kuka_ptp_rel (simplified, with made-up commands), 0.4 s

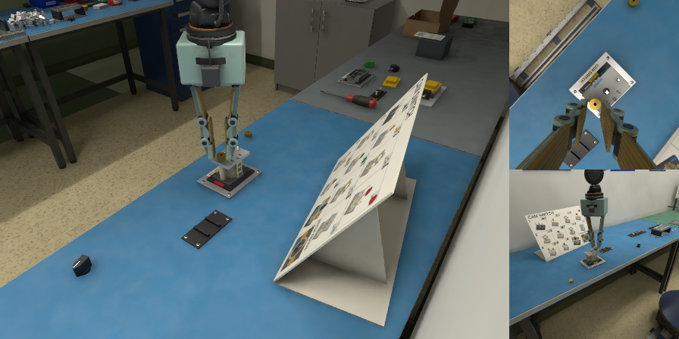R joints -30 34 99 1 47 -67, 702 390 112, 0 1 -100, 99 12 0, 25. Torso joints 46. Base. Camera 865 -277 553, -10 80 -59, 99 12 -1

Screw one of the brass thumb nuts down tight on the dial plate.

PTP_REL {A1 -0.08, A2 0.24, A3 -0.49, A4 -0.36, A5 0.07, A6 -35.20}
